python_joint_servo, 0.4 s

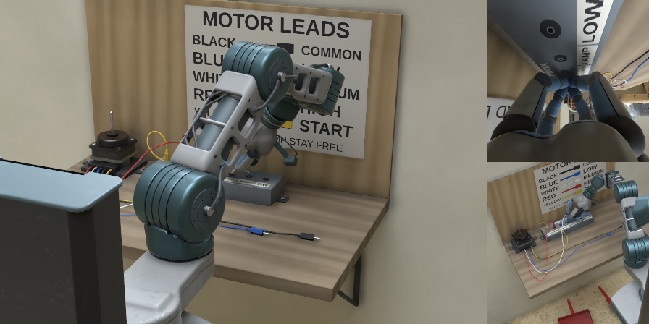R joints -2 18 42 80 -67 44 -89, 670 129 64, 6 67 -74, -64 60 48, 4, tips 0 -10 157, 12 0 157, 0 13 160, -13 0 160. Torso joints 518. Camera -833 -554 719, 86 36 -37, 39 -92 0
arm.servo_j([-0.039, 0.320, 0.726, 1.389, -1.172, 0.776, -1.558])
arm.gripper.move(0.004)
arm.move_thumb(0.000, -0.010, 0.157)
arm.move_index(0.012, 0.000, 0.157)
arm.move_middle(0.000, 0.013, 0.160)
arm.move_ring(-0.013, 0.000, 0.160)
torso.move(0.518)

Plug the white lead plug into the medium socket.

arm.servo_j([-0.084, 0.301, 0.666, 1.374, -1.060, 0.880, -1.543])
arm.gripper.move(0.003)
arm.move_thumb(0.000, -0.018, 0.157)
arm.move_index(0.019, 0.000, 0.157)
arm.move_middle(0.000, 0.012, 0.156)
arm.move_ring(-0.012, 0.000, 0.157)
